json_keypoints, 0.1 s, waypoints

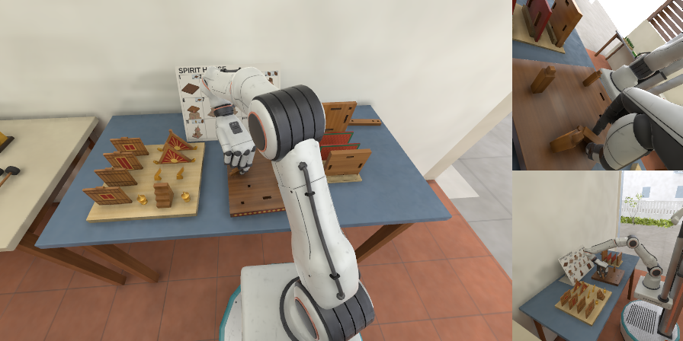R 509 182 33, -14 15 -98, -83 -55 3, 7, tips 21 47 176, 23 86 179, 10 64 89, -14 61 79, -31 59 72. Base. Head -4 51. Camera 18 152 615, 63 -4 -78, -7 -100 0
{"arm": {"points": [525.0, 163.9, 150.0, 519.9, 189.5, 32.1, 497.5, 174.6, 32.9], "thumb": [21.5, 46.8, 176.3], "index": [22.7, 86.3, 178.5], "middle": [9.6, 63.9, 89.0], "ring": [-14.1, 60.6, 79.2], "little": [-31.3, 59.4, 72.2]}, "base": [0.0, 0.0, 0.000], "head": [-0.069, 0.889]}

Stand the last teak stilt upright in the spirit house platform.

{"arm": {"points": [525.9, 163.3, 149.6, 524.6, 192.9, 31.8, 492.8, 171.3, 33.0], "thumb": [21.5, 36.8, 176.3], "index": [21.6, 92.7, 177.6], "middle": [9.6, 59.8, 97.7], "ring": [-14.1, 58.3, 84.7], "little": [-29.4, 55.1, 78.6]}, "base": [0.2, 0.8, 0.000], "head": [-0.077, 0.889]}
